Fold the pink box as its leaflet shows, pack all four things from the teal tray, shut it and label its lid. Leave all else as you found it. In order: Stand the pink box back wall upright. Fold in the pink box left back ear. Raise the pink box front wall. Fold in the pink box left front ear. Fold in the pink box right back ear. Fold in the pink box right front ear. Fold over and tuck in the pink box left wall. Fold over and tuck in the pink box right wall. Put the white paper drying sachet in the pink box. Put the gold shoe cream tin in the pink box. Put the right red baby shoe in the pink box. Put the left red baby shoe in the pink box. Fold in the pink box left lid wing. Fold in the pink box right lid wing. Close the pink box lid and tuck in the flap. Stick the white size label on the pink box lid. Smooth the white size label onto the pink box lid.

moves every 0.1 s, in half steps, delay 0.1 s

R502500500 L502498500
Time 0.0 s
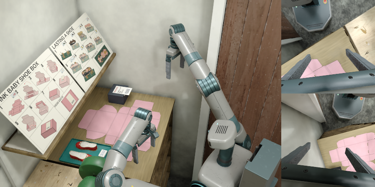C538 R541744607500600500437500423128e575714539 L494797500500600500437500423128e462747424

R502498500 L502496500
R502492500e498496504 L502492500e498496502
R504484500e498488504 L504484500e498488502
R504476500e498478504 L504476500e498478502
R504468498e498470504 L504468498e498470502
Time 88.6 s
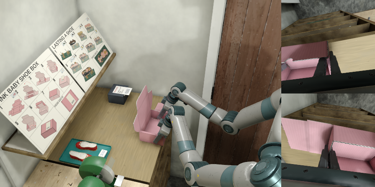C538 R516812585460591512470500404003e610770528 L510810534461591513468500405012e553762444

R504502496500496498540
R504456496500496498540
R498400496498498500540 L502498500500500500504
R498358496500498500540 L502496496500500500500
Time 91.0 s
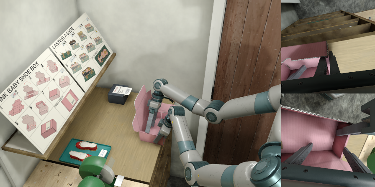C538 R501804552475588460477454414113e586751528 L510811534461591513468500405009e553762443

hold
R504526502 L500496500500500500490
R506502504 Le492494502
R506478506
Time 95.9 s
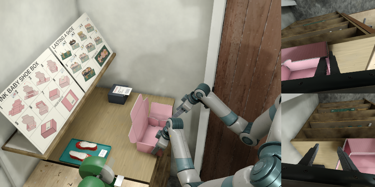C538 R540797577452584526453501412068e634783519 L506811515462591516466502406009e549772424

R496492492498498500500
hold
hold
hold
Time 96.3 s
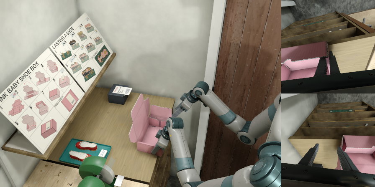C538 R539795575453585524455500411068e632782520 L506811515462591515466501406009e549772425

R488478495500496498500
R477460491498494498500
R467444488498490496500
R463444484498490494500
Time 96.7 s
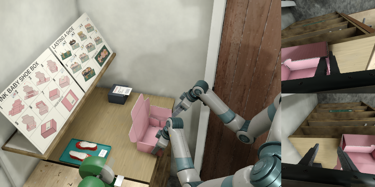C538 R537792574453585523456500410068e630781521 L506811515462591515466501406009e549772425

R461452474496488494500
R460464462496490494500
R461486450494490492500
R463504446496490492500
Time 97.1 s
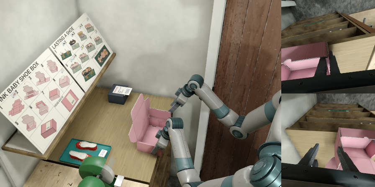C538 R531784571455587519462500407068e621776525 L506811515462591515465501406009e549772425

R467524448496490492500e469496478
R469540456496492494500
R476554469496496494500
R481564481
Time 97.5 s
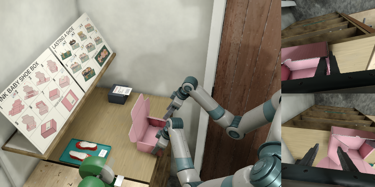C538 R526787563458590515467500406067e616775522 L506811515462591515466501406009e549772425

R488566491498500496500
R492566500
R494564506500500498500
R498562506500500498500
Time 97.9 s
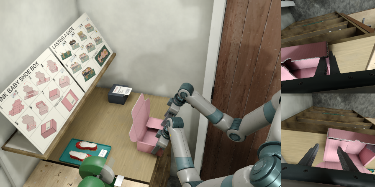C538 R523797561460591513468500405068e617777520 L506811515462591514466500406009e549772425

R498558506
R500554504
R500538504
hold
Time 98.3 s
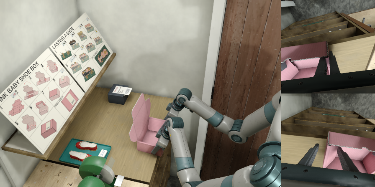C538 R522807562461591512468499405068e619778519 L506811515462591514465500406009e549772425

hold
hold
hold
R506498498502504500460
R510498497502506500460
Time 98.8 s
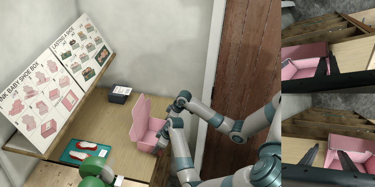C538 R522810563461591513468500405068e620779518 L506811515462591515465500406009e549772425

R510498497500506500460
R510498503502504498463
R508498508502502498500
hold
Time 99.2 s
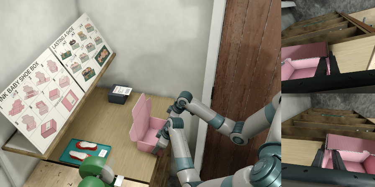C538 R523810562461591513465499406021e620779517 L507811515462591515464501407009e549772425

hold
hold
hold
R500498498500500500500
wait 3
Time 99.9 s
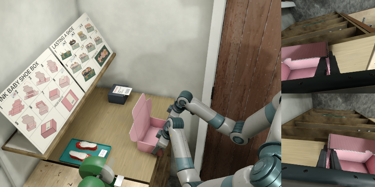C538 R524810563462591515464500407009e620779517 L507811515462591515464500407009e549772425

R500498498500500500508 L498468492498500500540
L498422494498500500540
L498378500500500500540
L501366516502500496540
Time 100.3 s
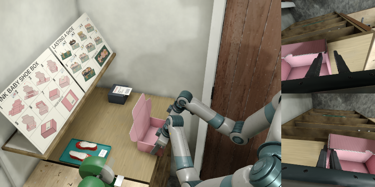C538 R524810563462591515464500407009e620779517 L506804514462591514464500407051e548771425

L503398550507502488540
L501434590511504481530
L499474620514506475500e489430587
L500496636516508471500e487422587
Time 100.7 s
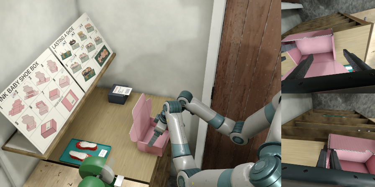C538 R524810563462591515464500407009e620779517 L506788524469593519463506407110e545764435

L500508638518510471500e475414579
L500516632518508471500e478412573
L500536600515506479500
L500556564511504487500
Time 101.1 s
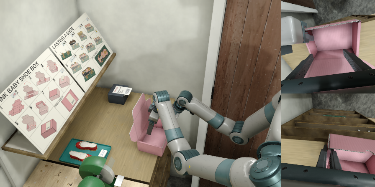C538 R524810563462591515464500407009e620779517 L506790547486595527461520410110e542750449

L500562528
L502556508
L500548498
L500542496
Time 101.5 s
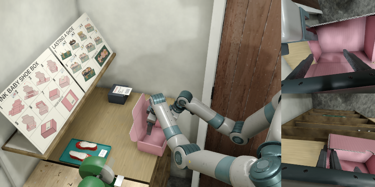C538 R524810563462591515464500407009e620779517 L506799553490595530461525411110e543746454

L500544496
L500552496
L500552494
L500548494
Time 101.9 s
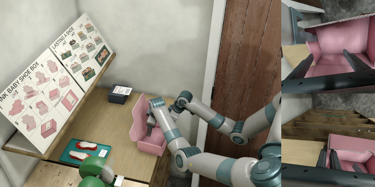C538 R524810563462591515464500407010e620779517 L506801554492593536460530413110e543748452

hold
hold
hold
hold
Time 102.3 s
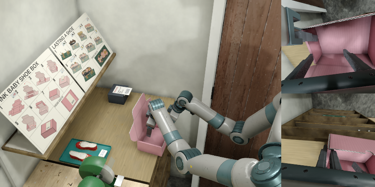C538 R524810563462591515464500407010e620779517 L506802554493592538460533414110e543750451

hold
R500498496502498500490 L502514492482498505500
L503484490
L499448480484500505500
L494414466
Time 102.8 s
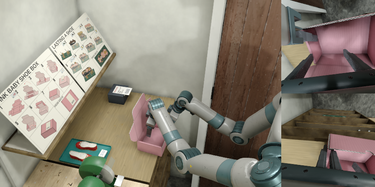C538 R524810563462591515464500407009e620779517 L506801554493593536461531413110e543749451

R502498498500500500500 L488396435492498508500
L484408403492496508500
L483440375491490512500e472542432
L488468367491488514500
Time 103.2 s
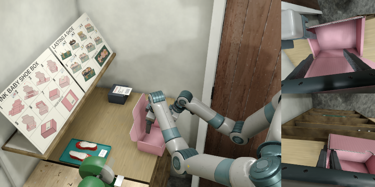C538 R524810563462591515465500407009e620779517 L504787546489594531460525412110e540750448

L494488399491490512500
R498498500 L499496442
R485500513500496500500
R470502532500494500500
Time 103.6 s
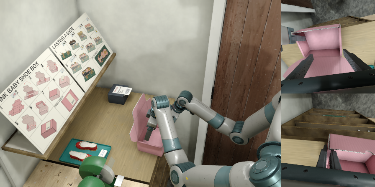C538 R523810563462591515465500406009e621779517 L503783528482595527464519409110e538757438

R459502546500492500500
R455502549500492500500
R453502549500492500500
R453502549500492500500
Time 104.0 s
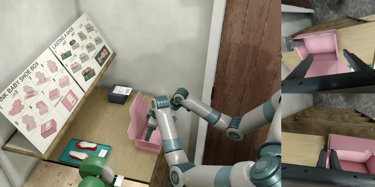C538 R518810569461591513469500405009e615775523 L503783528481595526464518408110e538757438

R453502549500492500500
R455502547500492500500
R468502534
hold
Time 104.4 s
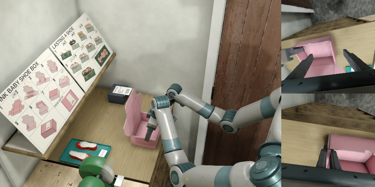C538 R509810578461591511473500404009e608768529 L503783528482595526464518408110e538757438

hold
hold
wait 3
L500498496
L500498494
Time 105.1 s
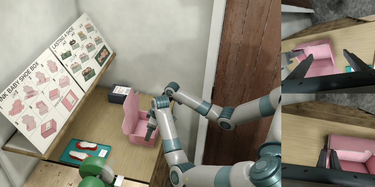C538 R507810580460591510474500403009e606766531 L503783528482595525464518408110e538757438

hold
hold
hold
R502498498
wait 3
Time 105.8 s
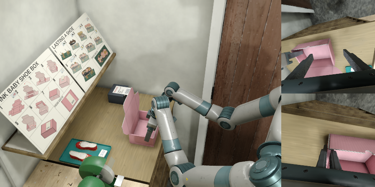C538 R507810580460591510474500403009e606766531 L503783527482595525464518408110e538757437

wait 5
R500496498500500500540 L500498498500500500460
R500498498500500500540 L500498498500500500460
R500498498500500500540 L500496498500500500460
hold
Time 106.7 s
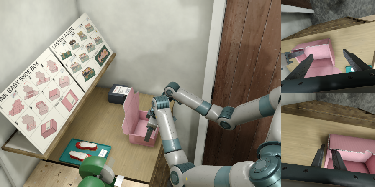C538 R507810580460591510474500403042e606766531 L503783527482595525464517408110e537757437

hold
L502498496502500500464
hold
hold
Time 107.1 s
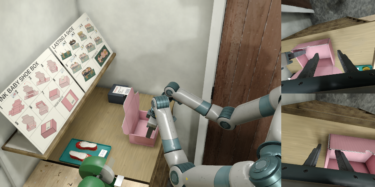C538 R507810581461591510474500403051e606766531 L503783527482595525464518408052e537757437

R502474496
R502434496
R510396497502500502500
R524380493504502508500
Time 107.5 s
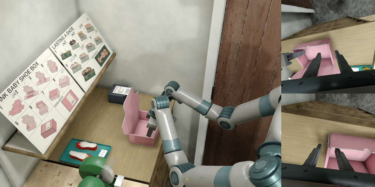C538 R507806580460591510474500403051e606765531 L503783527482595526464518408050e538758437

R553400491505504516500 L502500472498498504500
R585436485509508525500 L502506428493492510500
R611468483510510533500 L503512386491486515500
R625486479512512537500 L504516362489482517500
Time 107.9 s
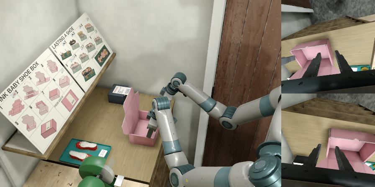C538 R514790580454588514472501404051e612768532 L503784524480595525465516408050e538759435

R625490481512512537500e650580431 L504516360489482517500
R619494483512512535500e643566424 L504516368489482517500e478532405
R605496486510510531500e627550427 L503516384489484515500e430496396
R571498490507506520500e587530449 L501512420491490512500e425478419
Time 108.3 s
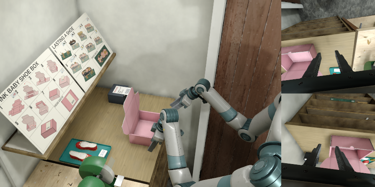C538 R535787577438575523466501406051e637782521 L503786502468593517473508404050e538769419

R536498494 L499506454e447478455
hold
hold
hold
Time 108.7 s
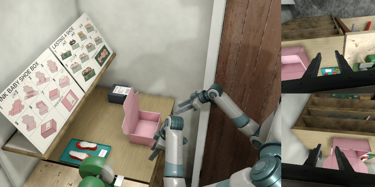C538 R543787575432568527463500407051e648786515 L503788491462592512477503403050e529766409

hold
hold
hold
R502498496
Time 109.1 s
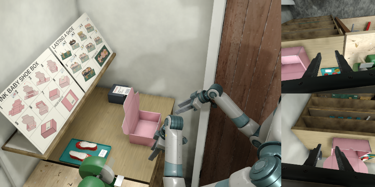C538 R544787576432568527463500407051e648786515 L503788492463592512477503403050e529766409

R502498496
L502498496
hold
hold
hold
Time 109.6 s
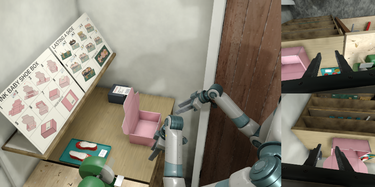C538 R544787575432568527463500407051e648786515 L504788491463592512477503403050e529766409

L500498498
R500492498e498494500 L500492498e496490502
R500478498e498480500 L500478498e496476502
R500460498e498462500 L502460498e496458502
R502450498e498452500 L502450498e498450502
R502454496e498454500 L502454498e498454502
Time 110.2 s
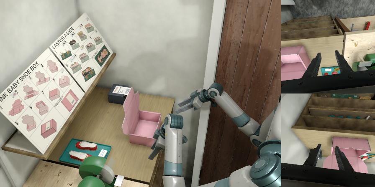C538 R544785575432568527463500407051e648784515 L503785491463592512477503403050e528763409

R502470496e498470500 L502470498e500470502
hold
L500496498
hold
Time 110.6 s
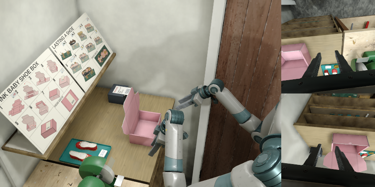C538 R544779575432568527463500407051e648778515 L504779491463592512477503403050e528757409

hold
hold
R502496498
B504504497
B514513491
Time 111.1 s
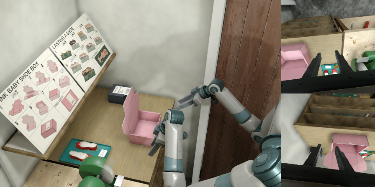C538 R544779575432568527463500407051e648778515 L503779491463592512477503403050e528757409

B525524484
R490500495500500500500 B535533478
B541539474
B544541471
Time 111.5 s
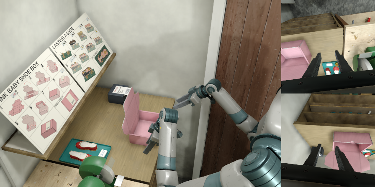C538 R539779577433568530459500409051e639778512 L495779495463592513473503404050e516757411

B543540472
L510494501500500500500 B538535475
B530528480
B519518487
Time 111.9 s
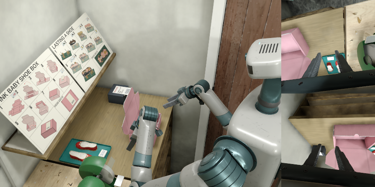C538 R526779580436568535452500412051e623778507 L476780502465592516465503406050e491757417

B508508494
hold
hold
hold
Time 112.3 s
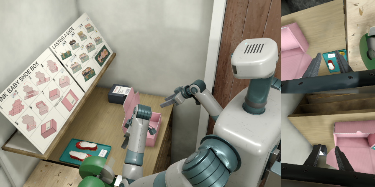C538 R523779581437568537450500413051e619778506 L471779504465592517463503407050e484757419

hold
hold
hold
hold
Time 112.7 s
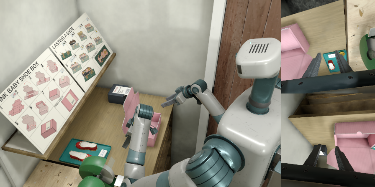C538 R524779581437568536450500413051e619778506 L472779504465592517463503407050e485757419

hold
hold
hold
hold
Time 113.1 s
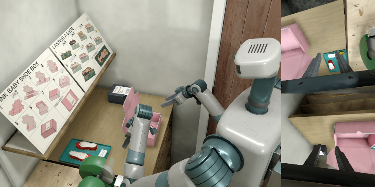C538 R524779581437568537450500413051e619778506 L472779504465592517463503407050e484757419

hold
R506512526 L467512510500492500500
R513530551500498500500 L437528522500486502500
R515556557 L410540533498480502500
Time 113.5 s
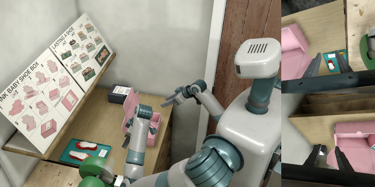C538 R524779582437568536450500413051e619778506 L471780505465592517464503407050e484757419

R509572543 L404544536498478502500
R507558520 L402544536498478502500
L400542534500478504500
R502506498 L402542532500478504500e487464543
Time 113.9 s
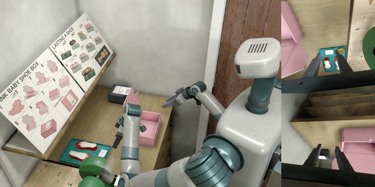C538 R526790591436568535451500413051e622777509 L455787511463592510476501403050e483754424

L406540530500480504500
L433528522500486502500
hold
hold
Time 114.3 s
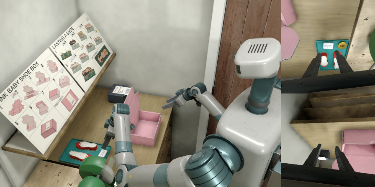C538 R526791591436568536451500413051e623777508 L440794516460592505487499401050e481748431

hold
hold
hold
hold
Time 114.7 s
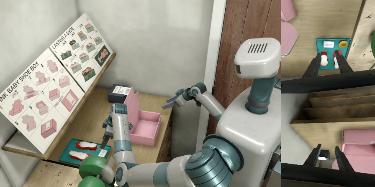C538 R526791591436568536451500413051e623777508 L439794517460592505488500401050e481747431

L498500498
R500496500 L498500498
R500496500
L500498498
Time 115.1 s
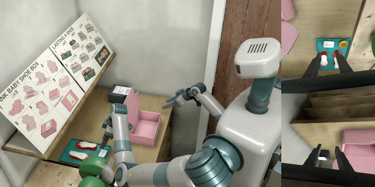C538 R526791591436568536451500413051e623777508 L438795517460592505488500401050e481747431

hold
hold
L488534497500500500524
L478568499
L476584497
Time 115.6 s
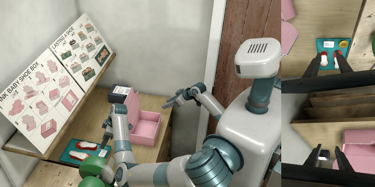C538 R526791591436568536451500413051e623777508 L438796517460592505488500401065e481747431

L484572497
L492556498
L498546498
L502530498
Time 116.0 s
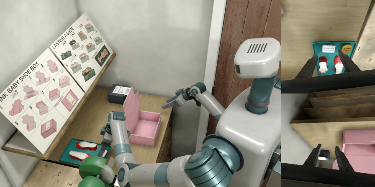C538 R526791591436568536451500413051e623777508 L435809517460592504488500401074e483749432

hold
hold
hold
L500498496
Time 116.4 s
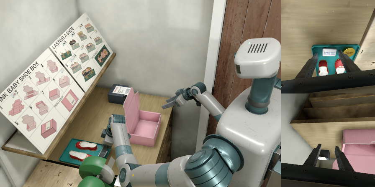C538 R526791591436568536451500413051e623777508 L435813518460592505488500401074e485750432

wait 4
L500496496
hold
hold
hold
L500498498500500500497
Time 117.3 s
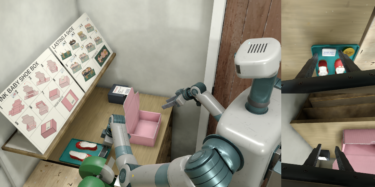C538 R526791591436568536451500413051e623777508 L435813517460592505488500401074e484750432

hold
L500498498500500500497
hold
L502498498502500500497
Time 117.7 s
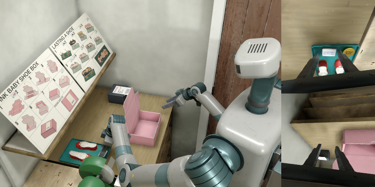C538 R526791591436568536451500413051e623777508 L435813517460592505488500401068e484750432

hold
L500498498500500500497
hold
L500496498500500500497
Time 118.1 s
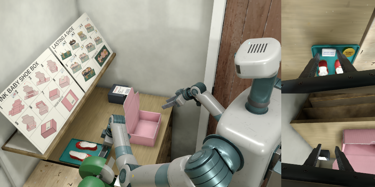C538 R526791591436568536451500413051e623777508 L435813517460592505488500401062e485750431

hold
L502498496500500500497
hold
L500498496500500500497
